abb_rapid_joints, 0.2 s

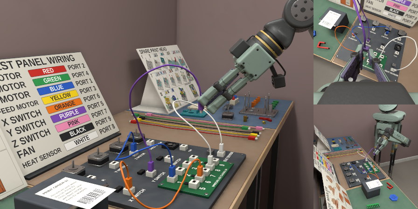R joints -74 91 59 105 -92 -77 -16, 786 125 1049, 64 -26 -73, -32 -95 6, 13. Torso joints 599. Base. Camera 1065 800 1199, -23 -95 -22, -97 23 0
MoveAbsJ [-73.7,91.3,58.7,105.3,-91.7,-77.0,-16.3], vmax, fine, tool0;
g_MoveTo 12.9;
Set_torso [599.4];
Set_base [0.0,0.0,0.0];

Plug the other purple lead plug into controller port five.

MoveAbsJ [-74.7,86.3,62.3,103.6,-88.0,-73.3,-7.8], vmax, fine, tool0;
g_MoveTo 6.7;
Set_torso [598.6];
